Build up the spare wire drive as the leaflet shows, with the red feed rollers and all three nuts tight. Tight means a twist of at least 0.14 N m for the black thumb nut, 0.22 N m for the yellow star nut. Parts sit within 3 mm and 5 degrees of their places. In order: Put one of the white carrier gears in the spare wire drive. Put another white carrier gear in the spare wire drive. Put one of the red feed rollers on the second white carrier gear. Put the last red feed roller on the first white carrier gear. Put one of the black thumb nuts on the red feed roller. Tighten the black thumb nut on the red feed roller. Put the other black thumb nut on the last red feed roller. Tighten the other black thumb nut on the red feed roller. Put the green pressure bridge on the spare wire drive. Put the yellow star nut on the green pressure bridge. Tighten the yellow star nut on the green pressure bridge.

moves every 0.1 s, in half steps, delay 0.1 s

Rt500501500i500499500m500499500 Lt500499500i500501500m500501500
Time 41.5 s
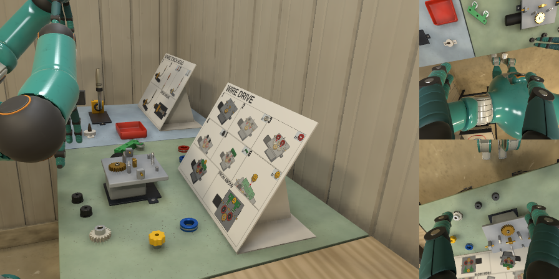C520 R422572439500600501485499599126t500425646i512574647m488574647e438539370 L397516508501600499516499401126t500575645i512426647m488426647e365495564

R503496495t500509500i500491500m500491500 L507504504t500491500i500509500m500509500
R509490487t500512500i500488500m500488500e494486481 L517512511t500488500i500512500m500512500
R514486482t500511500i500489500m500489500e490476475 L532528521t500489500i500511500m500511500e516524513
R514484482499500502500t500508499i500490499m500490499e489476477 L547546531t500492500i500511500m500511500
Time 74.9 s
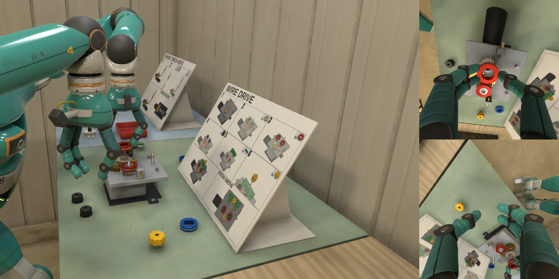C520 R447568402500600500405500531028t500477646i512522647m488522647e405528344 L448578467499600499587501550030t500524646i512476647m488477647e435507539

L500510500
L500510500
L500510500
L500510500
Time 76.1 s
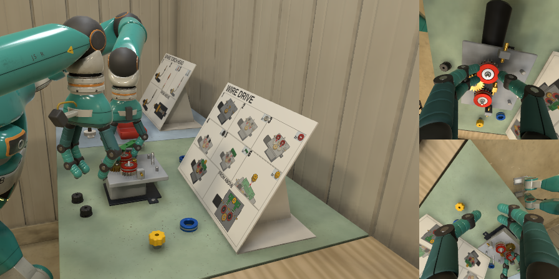C520 R448568402500600500405500531028t500477646i512522647m488522647e405528344 L448585467498600500587502550030t500524645i512476647m488477647e437511538

hold
L500502500t500494499i500506499m500505499
L500500500t500500501i500501500m500501500
L500492500t500501500i500498500m500498500
L500482500500502500500t500502500i500497500m500497500e493486501
L497468496498508499500t500503499i500496500m500496500
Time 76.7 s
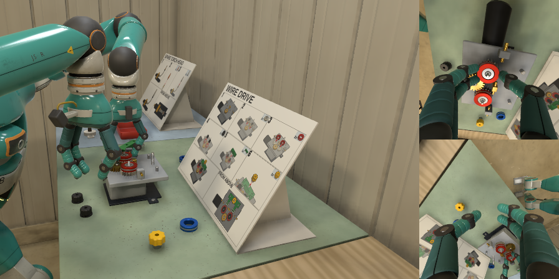C520 R448568402500600500405500531028t500477646i512522647m488522647e405529344 L447584467498600500587502550034t500526646i512474647m488476647e437510539

L488460489498514499500t500504500m500496500
L467472472500528500500
L449492454501540498500t500502500
L441512448501544498500i500500499
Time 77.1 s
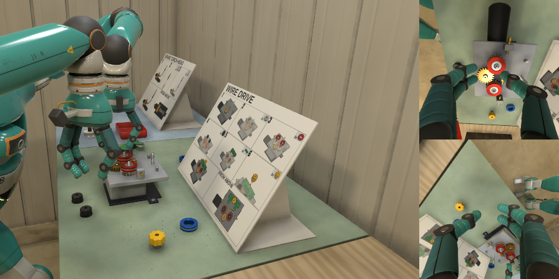C520 R447567402500600500405500531028t500477646i512522647m488522647e405528344 L442578463498600500594502535040t500529646i512471647m488472647e435507537

L441524448499546497500
L446538452498546499500
L450548457500544500500
L457558462500544500500e515522445
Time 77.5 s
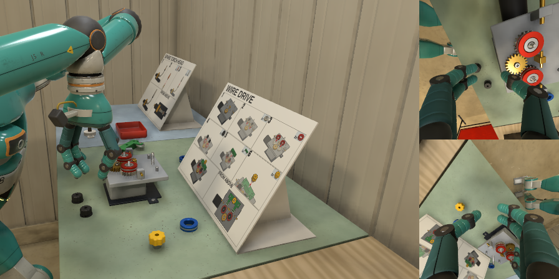C520 R447568402500600500405500531028t500477646i512522647m488522647e405528344 L430584452500600500600500501041t500530646i512472646m488471647e438508525

L463560467499544502500
L473552477499536502500
L485538486498524499500
L494520495498512499500
